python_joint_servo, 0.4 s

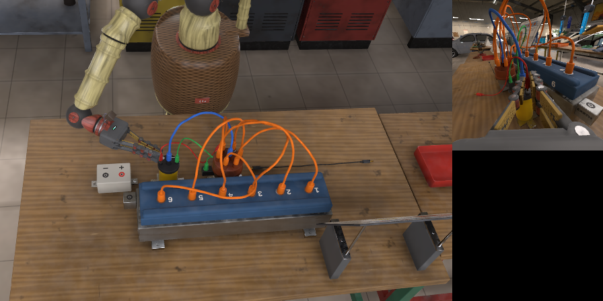R joints 48 28 62 49 74 94 37, 607 -239 978, 55 83 -13, 84 -55 3, 11. Torso joints 218. Base. Camera 1589 -351 2262, -59 21 -78, 20 97 11
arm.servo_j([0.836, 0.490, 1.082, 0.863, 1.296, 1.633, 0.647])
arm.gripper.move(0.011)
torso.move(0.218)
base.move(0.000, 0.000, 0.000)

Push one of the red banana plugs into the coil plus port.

arm.servo_j([0.836, 0.513, 1.081, 0.853, 1.295, 1.630, 0.638])
arm.gripper.move(0.000)
